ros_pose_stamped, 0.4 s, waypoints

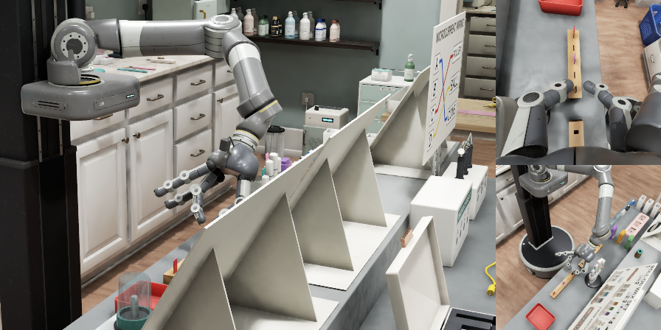R 625 -255 935, -7 -65 -76, -99 -1 11, 17, tips 0 -21 175, 30 125 157, 0 19 178, -30 122 159. Camera 1469 -1715 1536, -44 85 -27, 88 47 2
pose: {position: {x: 0.6251, y: -0.2551, z: 0.9353}, orientation: {x: 0.679, y: -0.647, z: 0.210, w: 0.277}}
gripper: {position: 0.0168}
thumb: {thumb_x: 0.0000, thumb_y: -0.0209, thumb_z: 0.1754}
index: {index_x: 0.0303, index_y: 0.1248, index_z: 0.1567}
middle: {middle_x: 0.0000, middle_y: 0.0192, middle_z: 0.1779}
ring: {ring_x: -0.0303, ring_y: 0.1223, ring_z: 0.1592}

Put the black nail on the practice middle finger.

pose: {position: {x: 0.6258, y: -0.2549, z: 0.9179}, orientation: {x: 0.680, y: -0.646, z: 0.211, w: 0.275}}
thumb: {thumb_x: 0.0000, thumb_y: -0.0213, thumb_z: 0.1755}
index: {index_x: 0.0303, index_y: 0.1248, index_z: 0.1566}
middle: {middle_x: 0.0000, middle_y: 0.0187, middle_z: 0.1778}
ring: {ring_x: -0.0303, ring_y: 0.1243, ring_z: 0.1572}
